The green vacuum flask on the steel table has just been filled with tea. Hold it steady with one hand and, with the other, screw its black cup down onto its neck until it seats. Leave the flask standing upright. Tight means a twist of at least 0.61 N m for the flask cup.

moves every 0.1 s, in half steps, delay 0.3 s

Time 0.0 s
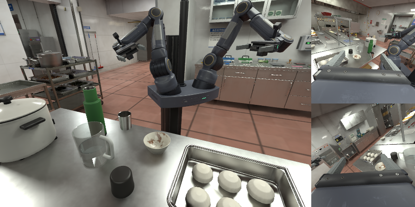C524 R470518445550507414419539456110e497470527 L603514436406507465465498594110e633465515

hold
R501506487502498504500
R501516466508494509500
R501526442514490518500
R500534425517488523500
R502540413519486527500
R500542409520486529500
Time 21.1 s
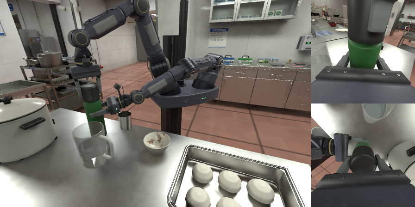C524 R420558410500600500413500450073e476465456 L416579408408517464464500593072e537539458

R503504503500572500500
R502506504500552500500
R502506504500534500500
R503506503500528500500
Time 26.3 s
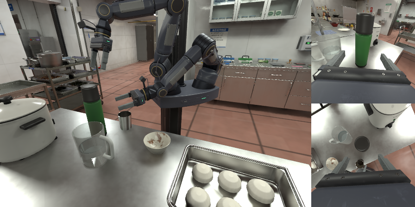C524 R429530421478594474429503570092e518463454 L446573420407518466466500594110e556510451

hold
hold
hold
hold
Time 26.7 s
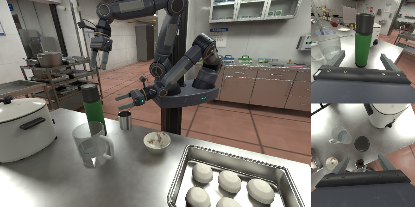C524 R429530421478594474429503570092e518463454 L446573420407518466466500594110e556510451

hold
hold
hold
hold
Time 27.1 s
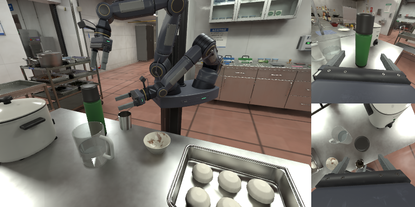C524 R429530421478594474429503570092e518463454 L446573420407517466466500594110e556510451

done
